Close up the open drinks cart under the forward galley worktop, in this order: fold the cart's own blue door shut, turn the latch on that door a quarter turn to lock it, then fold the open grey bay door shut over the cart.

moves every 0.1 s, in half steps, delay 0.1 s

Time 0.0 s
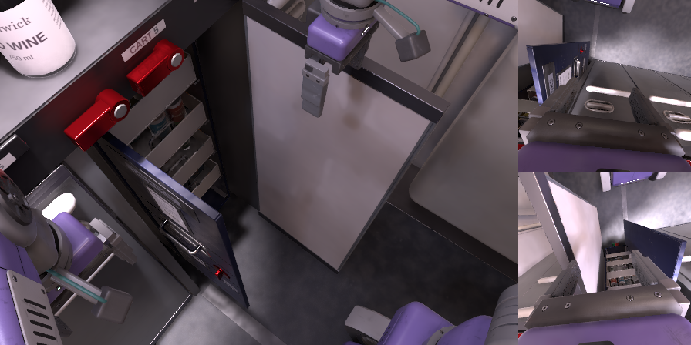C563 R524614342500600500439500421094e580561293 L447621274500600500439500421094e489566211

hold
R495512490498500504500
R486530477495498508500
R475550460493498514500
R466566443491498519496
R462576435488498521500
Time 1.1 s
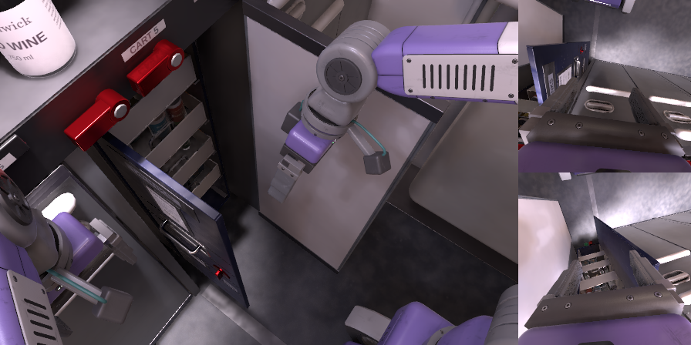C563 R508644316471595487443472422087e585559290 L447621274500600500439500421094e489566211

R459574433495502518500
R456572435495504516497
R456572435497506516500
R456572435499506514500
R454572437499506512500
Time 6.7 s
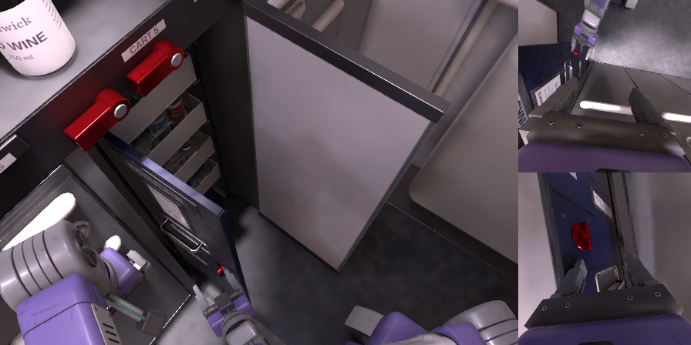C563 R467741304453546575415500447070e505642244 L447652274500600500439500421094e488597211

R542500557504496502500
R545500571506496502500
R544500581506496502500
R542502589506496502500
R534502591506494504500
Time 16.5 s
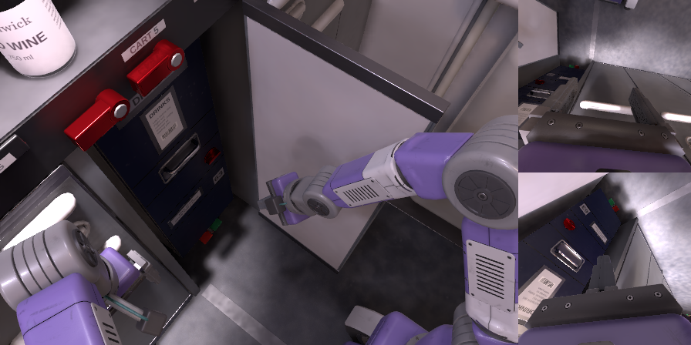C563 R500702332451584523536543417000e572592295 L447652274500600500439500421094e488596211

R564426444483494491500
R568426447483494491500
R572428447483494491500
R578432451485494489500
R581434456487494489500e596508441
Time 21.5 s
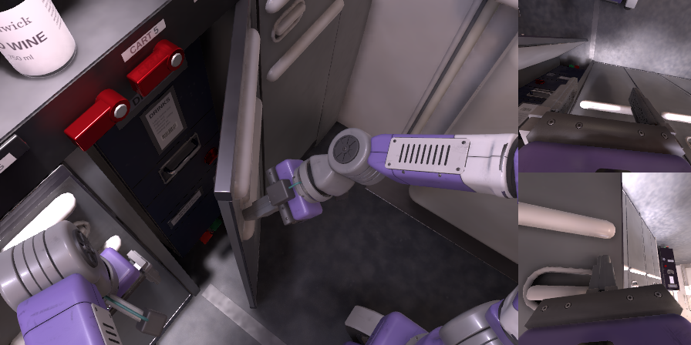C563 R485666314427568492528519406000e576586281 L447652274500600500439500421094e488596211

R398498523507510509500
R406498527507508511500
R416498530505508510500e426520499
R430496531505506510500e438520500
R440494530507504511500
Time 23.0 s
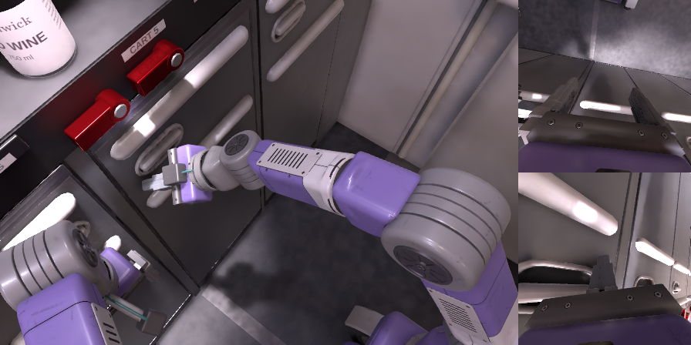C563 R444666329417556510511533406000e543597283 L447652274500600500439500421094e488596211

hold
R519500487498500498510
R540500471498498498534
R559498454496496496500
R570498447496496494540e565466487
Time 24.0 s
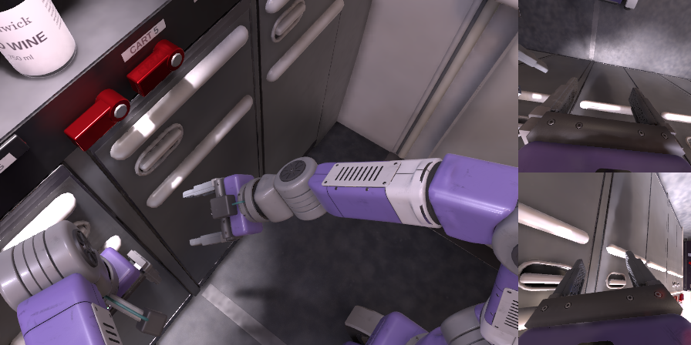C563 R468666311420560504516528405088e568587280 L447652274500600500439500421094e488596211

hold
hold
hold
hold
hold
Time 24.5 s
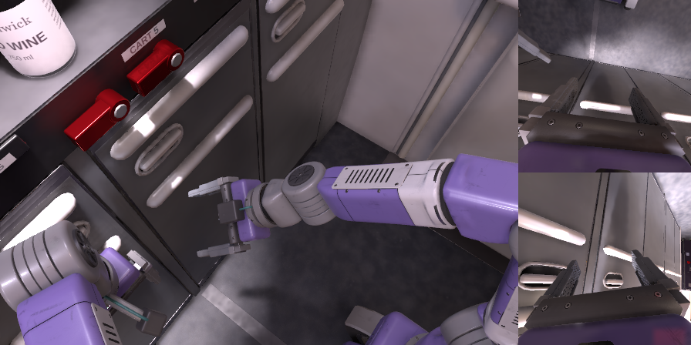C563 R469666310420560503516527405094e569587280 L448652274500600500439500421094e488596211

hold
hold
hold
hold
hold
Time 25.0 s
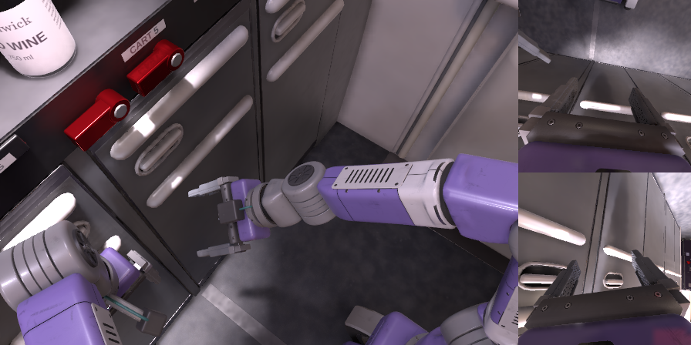C563 R469666310420560503516527405094e569587280 L447652274500600500439500421094e488596211

done
